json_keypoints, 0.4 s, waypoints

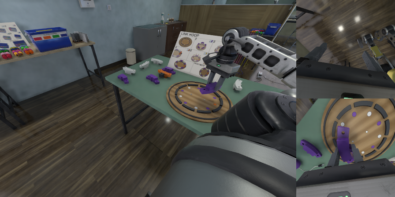R 190 -601 133, 0 0 -100, 93 -36 0, 35. L 360 330 143, 0 0 -100, -60 -80 0, 110. Base. Head -46 40. Camera 99 -61 430, 54 -55 -64, -72 -70 0
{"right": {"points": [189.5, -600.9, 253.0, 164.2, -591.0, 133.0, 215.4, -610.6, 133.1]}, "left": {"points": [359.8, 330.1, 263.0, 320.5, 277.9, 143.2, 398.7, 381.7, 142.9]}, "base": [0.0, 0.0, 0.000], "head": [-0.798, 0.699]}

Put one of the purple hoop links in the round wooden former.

{"right": {"points": [190.5, -600.7, 253.1, 181.0, -597.2, 133.1, 199.7, -604.3, 133.1]}, "left": {"points": [360.0, 331.0, 262.6, 320.6, 278.8, 142.8, 398.8, 382.6, 142.3]}, "base": [-14.5, 0.0, 0.000]}
